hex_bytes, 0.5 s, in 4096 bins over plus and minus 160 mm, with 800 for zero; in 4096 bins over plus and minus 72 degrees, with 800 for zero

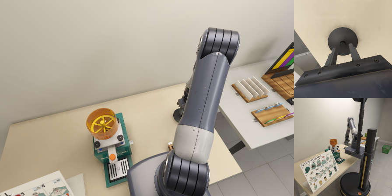R 236 774 485, 0 100 0, -95 0 -30, 39. Base. Head -17 53. Camera 850, 0 80 61, 100 0 0

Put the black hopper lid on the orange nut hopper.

80880485D800800800A62800800800800800
